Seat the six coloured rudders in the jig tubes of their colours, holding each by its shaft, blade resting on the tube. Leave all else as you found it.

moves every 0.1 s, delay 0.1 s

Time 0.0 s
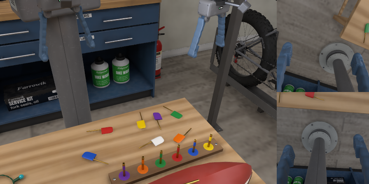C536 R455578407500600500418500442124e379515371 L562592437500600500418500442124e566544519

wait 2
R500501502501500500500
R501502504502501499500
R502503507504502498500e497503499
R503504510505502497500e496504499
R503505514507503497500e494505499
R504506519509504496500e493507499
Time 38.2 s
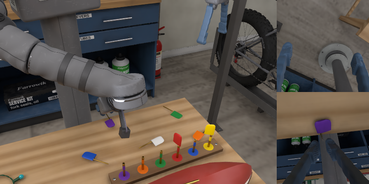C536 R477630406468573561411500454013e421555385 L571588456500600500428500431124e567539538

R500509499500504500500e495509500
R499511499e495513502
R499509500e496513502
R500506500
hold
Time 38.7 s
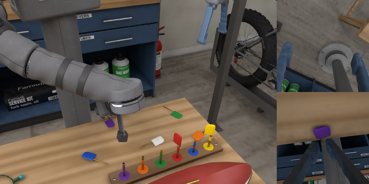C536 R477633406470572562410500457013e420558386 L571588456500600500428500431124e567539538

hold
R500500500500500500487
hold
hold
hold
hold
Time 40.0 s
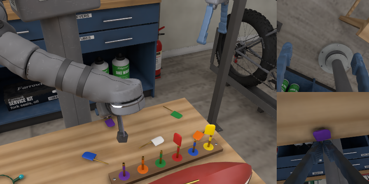C536 R477632405470573562410500457001e420558386 L571588456500600500428500431124e567539538

R512480464480501491500
R513480456470501487500
R515480450464501484500
R516480446462501482500
R517481443462502482500
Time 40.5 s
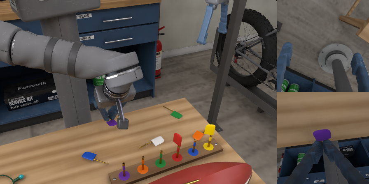C536 R481625391481591537409498458001e413548379 L571588456500600500428500431124e567539538

R517482441462502482500
R517483440462501482500
R516484440462501483500
R516485441461501483500
R516488443461501482500
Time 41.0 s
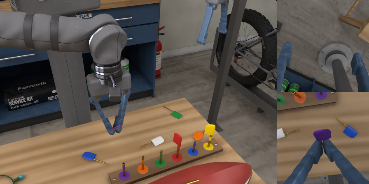C536 R488618367505599484408498461002e402541374 L571588456500600500428500431124e567539538

R515491449463501483500
R513495456467501485500
R510499466476501489500
R508501475485501493500
R504503486
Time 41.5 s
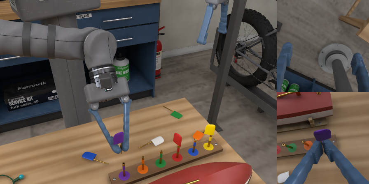C536 R493614348523578442407500463002e398544374 L571588456500600500428500431124e567539538

R502502493497500499500
hold
hold
hold
R499502500
R499504500
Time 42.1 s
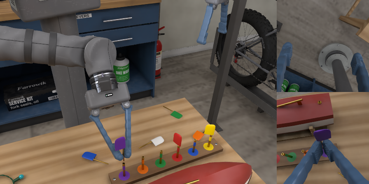C536 R495614343526572435407500463002e398546374 L571588456500600500428500431124e567539538

R500506500501500500500
R500507500
R500507500
R500507500
R500506500
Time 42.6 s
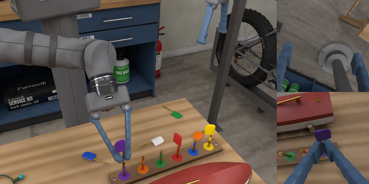C536 R495617343526572436407500463002e398547374 L571588456500600500428500431124e567539538

R500505500
R500503500
hold
hold
hold
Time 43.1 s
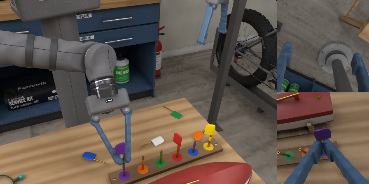C536 R495619343526572436407500463002e398548374 L571588456500600500428500431124e567539538

R500500500500500500510
R500500500500500500507
hold
hold
hold
hold
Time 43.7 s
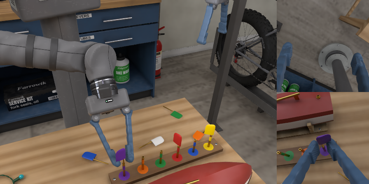C536 R495619343526572436407500463013e398548374 L571588456500600500428500431124e567539538

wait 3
R500501500
R500504500
R499510501
R498515505500499500493
R492515517502497501500
R485511528505492503500
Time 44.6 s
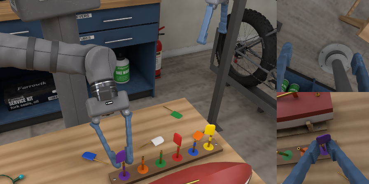C536 R494621343526572436407500463013e398550375 L571588456500600500428500431124e567539538

R478508530514481509500e469486491
R475507526523471515500e465475489
R475505518528464521500
R476505513530462525500
R479505508528461528500
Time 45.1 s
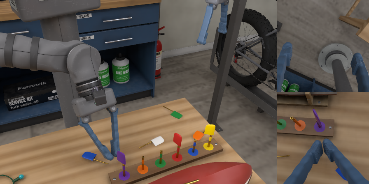C536 R486626353528587460421497439002e388545372 L571588456500600500428500431124e567539538

R481506506524463529500
R487507505518469523500
R491508504512477516500
R495507502506486509500
R498504500
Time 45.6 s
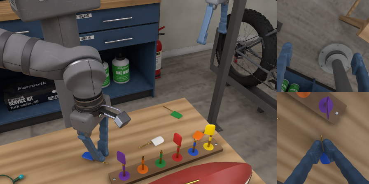C536 R479628356506600496456499410002e397542373 L571588456500600500428500431124e567539538

hold
hold
hold
R500503500
R500506500
R500510500
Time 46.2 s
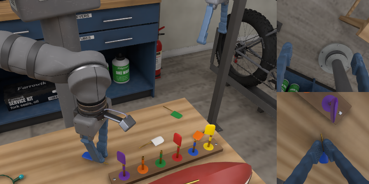C536 R478630356500600500465500406002e399542374 L571588456500600500428500431124e567539538

R500511500
R500510500
R500507501
R502504505500497500500
R503502511500492500500
